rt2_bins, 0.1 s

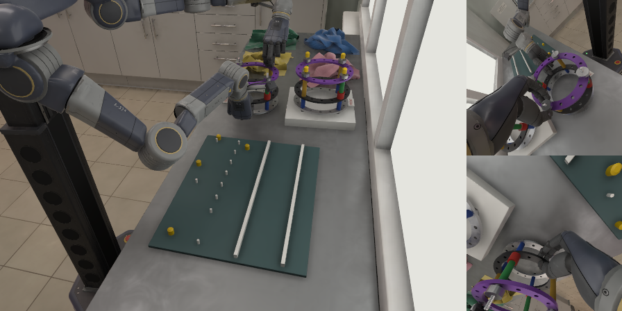R 496 212 52, 12 94 -31, -4 -31 -95, 0, tips 15 39 123, 23 54 125, 6 52 126, -10 43 56, -22 42 51. L 567 348 140, 1 0 -100, 30 95 0, 20, tips 15 -29 124, 24 -63 126, 7 -64 126, -10 -42 58, -22 -41 53. Base. Camera 548 -822 641, -9 78 -62, 100 8 -4

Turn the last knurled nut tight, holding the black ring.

0 128 128 128 128 128 128 255 128 128 128 128 128 128 128 128 128 128 128 128 128 128 128 128 128 130 129 129 133 195 128 129 128 128 127 128 128 127 128 128 128 128 128 128 128 128 128 128
